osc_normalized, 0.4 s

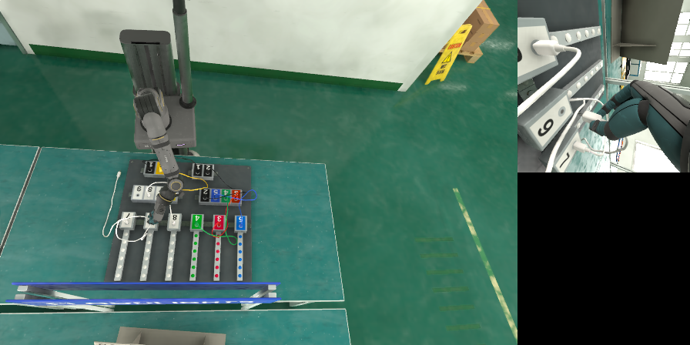R 553 -28 103, -7 -66 -75, 99 -10 -1, 2, tips 14 30 104, 13 51 105, 6 38 53. Base. Camera 997 194 1366, -44 20 -88, 14 98 15

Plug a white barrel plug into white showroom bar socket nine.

[-0.001, -0.003, -0.086, -0.008, -0.004, 0.001, 1.00, 0.000, 0.000, 0.000, 0.000, 0.000, 0.000, 0.000, 0.000, 0.000, 0.000, 0.000, 0.000]
